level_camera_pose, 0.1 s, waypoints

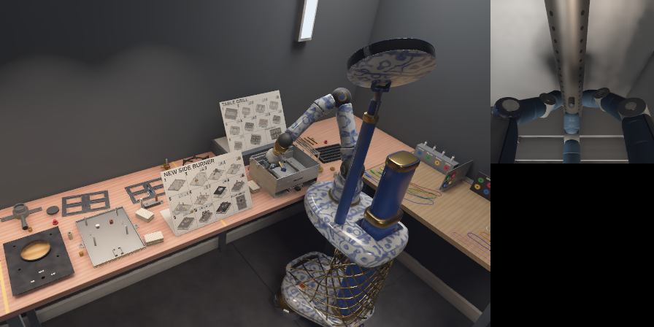R 211 1136 1636, -23 90 37, -97 -21 -8, 17, tips 0 -18 146, 16 9 145, -12 6 144. Base. Camera 1202, 5 57 82, 100 -8 0
R553784659477590537403479492017t500500500i500500500m500500500 B500500500

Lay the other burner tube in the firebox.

R553784659478591536403479492003t500508496i491491495m499501500
